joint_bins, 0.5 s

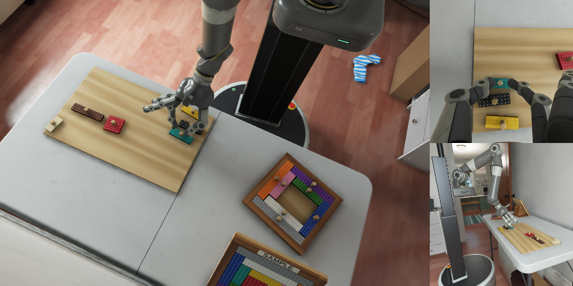R joints 34 58 -15 134 -16 -57 109, 401 -285 70, 52 -17 -84, -24 -97 5, 25, tips 0 -25 176, 30 122 159, 0 24 178, -30 125 157. Torso joints 869. Camera 880 -147 1015, -43 -2 -90, -26 96 10

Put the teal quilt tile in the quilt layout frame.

130 131 129 127 130 124 127 42 128 128 128 128 128 128 128 128 128 128 128 128 128
